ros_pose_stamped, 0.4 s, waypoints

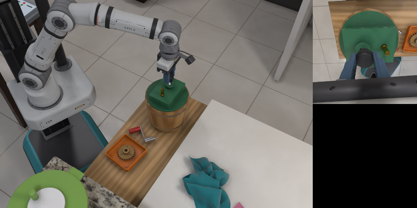R 462 423 274, 0 0 -100, 45 -89 0, 30. Camera 1208 -97 1306, -51 31 -80, 55 84 -2
pose: {position: {x: 0.4621, y: 0.4226, z: 0.2738}, orientation: {x: 0.972, y: 0.233, z: -0.001, w: 0.001}}
gripper: {position: 0.0305}

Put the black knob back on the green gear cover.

pose: {position: {x: 0.4579, y: 0.4273, z: 0.2685}, orientation: {x: 0.972, y: 0.234, z: -0.001, w: 0.001}}
gripper: {position: 0.0000}
